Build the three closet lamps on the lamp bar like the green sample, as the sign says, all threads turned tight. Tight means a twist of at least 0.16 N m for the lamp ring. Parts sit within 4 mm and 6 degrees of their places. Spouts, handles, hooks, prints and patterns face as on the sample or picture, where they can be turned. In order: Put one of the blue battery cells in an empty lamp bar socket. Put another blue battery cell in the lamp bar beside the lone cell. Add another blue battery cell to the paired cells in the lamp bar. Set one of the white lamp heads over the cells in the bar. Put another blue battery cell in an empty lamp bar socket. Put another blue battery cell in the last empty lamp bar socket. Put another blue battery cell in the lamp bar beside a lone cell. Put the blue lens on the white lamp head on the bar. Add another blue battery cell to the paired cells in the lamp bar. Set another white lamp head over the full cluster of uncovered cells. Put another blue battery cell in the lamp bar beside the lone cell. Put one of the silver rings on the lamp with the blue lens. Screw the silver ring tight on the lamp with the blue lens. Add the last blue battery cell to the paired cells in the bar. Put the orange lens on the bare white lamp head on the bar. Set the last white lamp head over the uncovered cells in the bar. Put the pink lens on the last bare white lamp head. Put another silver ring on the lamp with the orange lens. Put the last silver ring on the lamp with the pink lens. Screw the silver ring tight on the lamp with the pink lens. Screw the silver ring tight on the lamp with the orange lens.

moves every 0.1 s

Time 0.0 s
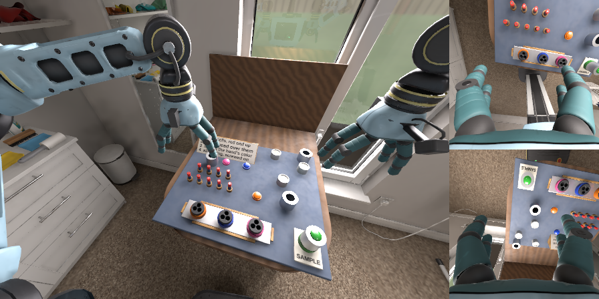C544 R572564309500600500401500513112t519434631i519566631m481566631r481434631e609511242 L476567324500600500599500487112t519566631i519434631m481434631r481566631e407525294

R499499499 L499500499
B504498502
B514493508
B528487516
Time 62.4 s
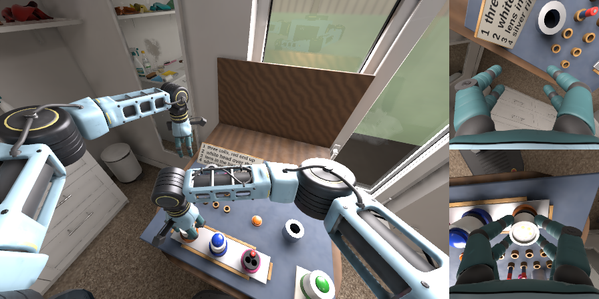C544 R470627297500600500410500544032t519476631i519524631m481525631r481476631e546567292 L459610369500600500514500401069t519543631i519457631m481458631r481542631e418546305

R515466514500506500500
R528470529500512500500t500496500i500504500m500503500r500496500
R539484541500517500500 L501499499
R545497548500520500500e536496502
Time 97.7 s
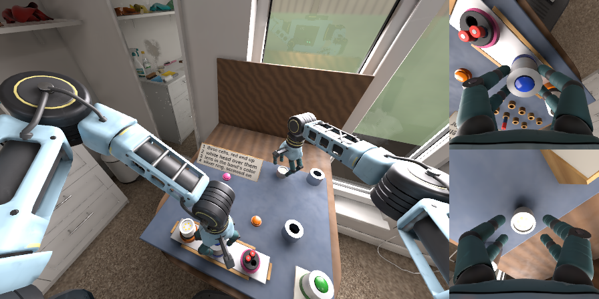C544 R564632361500600500454500589057t519464631i519537631m481537631r481463631e585565288 L494627287500600500407500463041t520528631i519471631m481471631r481530631e431533305

L499479499t499509500m500492500r500508500
L497470510500495500500t499506500i500495500m500495500r500504500e485484491
L495466530500485500500t499502500
L492474550500476500500
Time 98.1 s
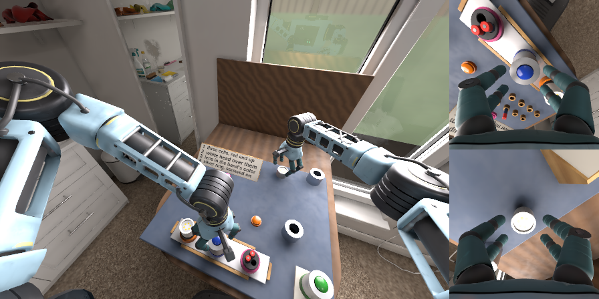C544 R564632361500600500454500589057t519464631i519537631m481537631r481463631e585565288 L493619291500600500409500459056t519537631i519464631m481464631r481537631e427528303

L490488565500469500500
L488501572500465500500
L488508575500464500500e496512503
L488514574501463500500
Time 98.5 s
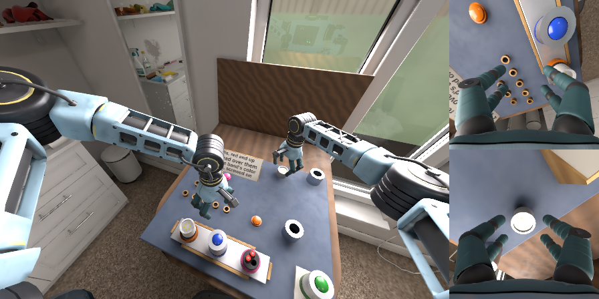C544 R564632361500600500454500589057t519464631i519537631m481537631r481463631e585565288 L490617313500600499430499428056t519537631i519464631m481464631r481537631e421530302

L489520572501463501500
L491528564502467501500
L493537551502474501500
L495538534502483500500
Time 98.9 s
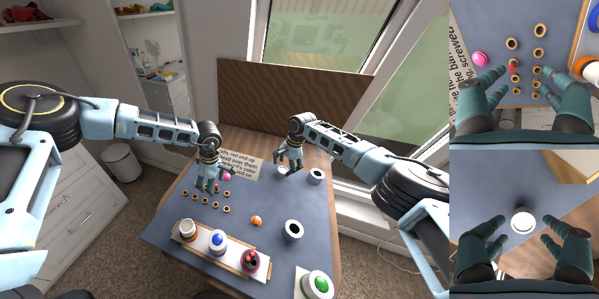C544 R564631361500600500454500589057t519464631i519537631m481537631r481463631e585565288 L487625335500600499462498408056t519537631i519464631m481464631r481536631e424537305

L497532518
L498521506
L500511501
L500504499
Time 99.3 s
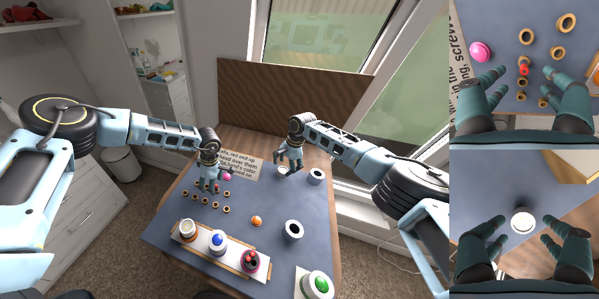C544 R564631361500600500454500589057t519464631i519537631m481537631r481463631e585565288 L486633340500600499469499405056t519537631i519464631m481464631r481536631e426542307

hold
hold
L500500499500502500500t500494500i500506500m500506500r500494500
L501500499500503500500t500488500i500512500m500512500r500488500
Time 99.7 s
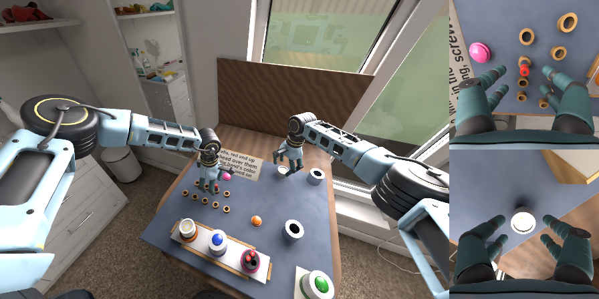C544 R564631361500600500454500589057t519464631i519537631m481537631r481463631e585565288 L486633340500600500468500405051t519534631i519466631m481467631r481534631e426542307

L501500499500505500500t500488500i500512500m500512500r500488500
L501500500500505500500t500488500i500512500m500512500r500488500
L500499500500505500500t500488500i500512500m500512500r500488500
L500499500500505500500t500488500i500512500m500512500r500488500
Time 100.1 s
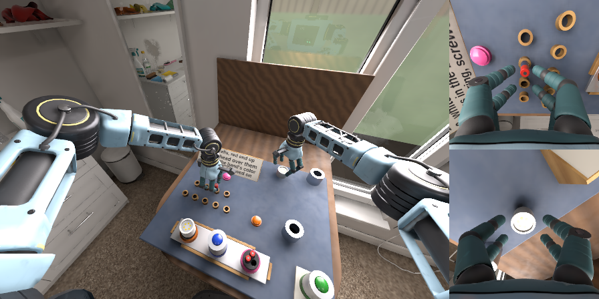C544 R564631361500600500454500589057t519464631i519537631m481537631r481463631e585565288 L486634340500600500463500407022t519518631i519480631m481481631r481520631e427543307

L500499499500505500500t500499499i500503499m500502499r500498499
L500500500500505500500t500495498i500508497m500508497r500492497
L500500500500505500500t500499500i500502500m500502500r500498500
L500500500500505500500t500494499i500508498m500508498r500492498
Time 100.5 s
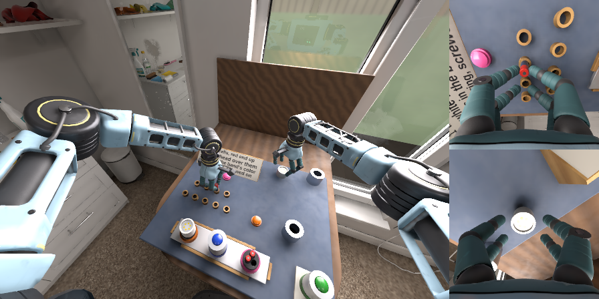C544 R564631361500600500454500589057t519464631i519537631m481537631r481463631e585565288 L487634340500600500458500409012t519514630i519486630m481487630r481514630e427543307

L500500499501505500500t500491497i500512495m500511496r500489496
L500497499501505500500i500513495m500511496r500489496e502497500
L500486499500504500500
L501473496500503500500t500492497i500513495r500494498
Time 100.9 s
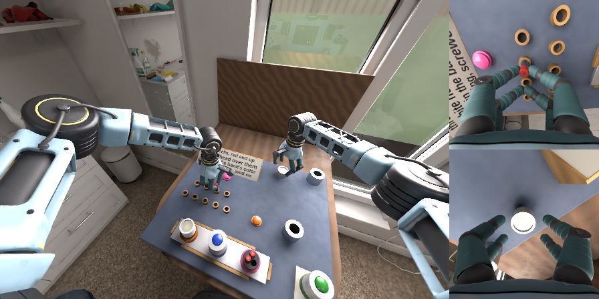C544 R564632361500600500454500589057t519464631i519537631m481537631r481463631e585565288 L487632340500600500453500412009t519513630i519487630m481494628r481507628e427542307

L509462481500504500500m500505498
L517459462500507500500t500491497m500506497
L526467444500510500500i500514494m500507497r500493497e505474494
L532478432500512500500
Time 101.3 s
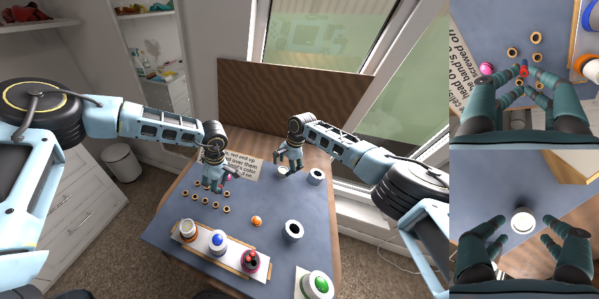C544 R564631361500600500454500589057t519464631i519537631m481537631r481463631e585565288 L493620328500600501446501416009t519512630i519488630m481494628r481506628e426535305

L535488426499513500500i500515494
L536492424499514500500
L536493424499514500500
L535493424499514500500e540489499
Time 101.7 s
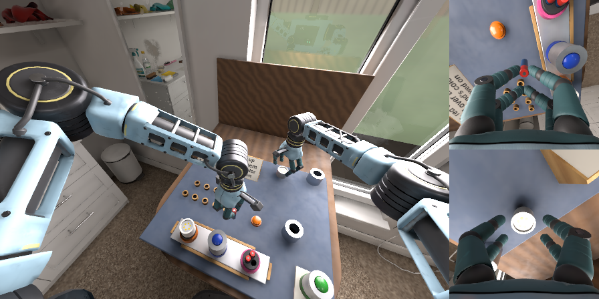C544 R564632361500600500454500589057t519464631i519537631m481537631r481463631e585565288 L504617304500600501433500425008t519513630i519488630m481494628r481506628e434529305

L534493426499514500500
L532494430499513500500
L526495443499511500500
L519497458499509499500
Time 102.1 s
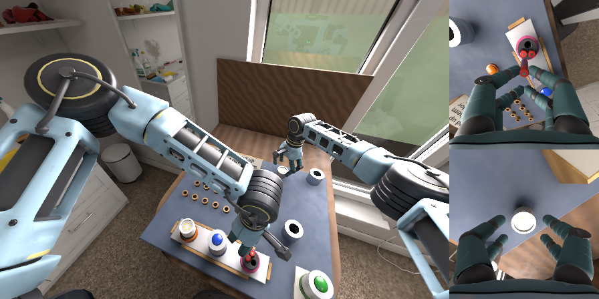C544 R564632361500600500454500589057t519464631i519537631m481537631r481463631e585565288 L514615285499600501424500435008t519513630i519488630m481494628r481506628e448527304

L511502475499506499500
L505506487
L501508495
L499507499
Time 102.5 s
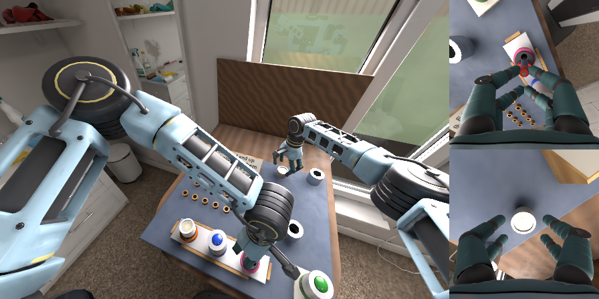C544 R564632361500600500454500589057t519464631i519537631m481537631r481463631e585565288 L517617279500600500421500439008t519513630i519488630m481494628r481506628e453527303

L499505499
hold
hold
hold
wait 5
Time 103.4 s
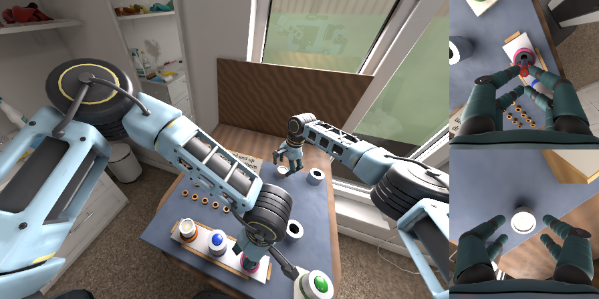C544 R564632361500600500454500589057t519464631i519537631m481537631r481463631e585565288 L517618279500600500421500439008t519513630i519488630m481494628r481506628e453528303

L499504499
L500509498
L500513498
L500515499
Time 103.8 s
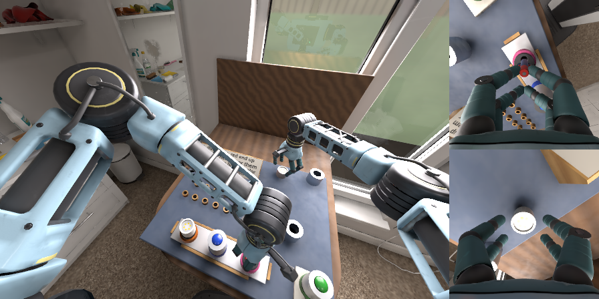C544 R564632361500600500454500589057t519464631i519537631m481537631r481463631e585565288 L517621279500600500421500439008t519513630i519488630m481494628r481506628e454529304

L499515499
L499516499
L499517499
L499518499e508507500
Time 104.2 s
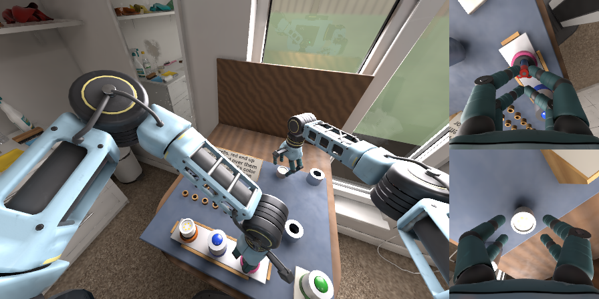C544 R564632361500600500454500589057t519464631i519537631m481537631r481463631e585565288 L517627279500600500421500439008t519513630i519488630m481494628r481506628e456532304

L499518499
L499516499
L499510499
hold
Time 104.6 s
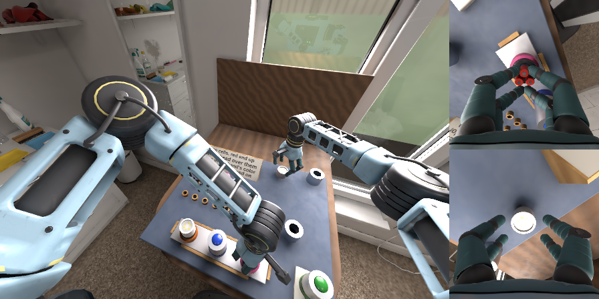C544 R564632361500600500454500589057t519464631i519537631m481537631r481463631e585565288 L517631279500600500421500439008t519513630i519488630m481494628r481506628e458534304

L499501499
hold
hold
L499499499t500495498i500507497m500503498r500497498
L499498499t500501500i500499500m500499500r500499500
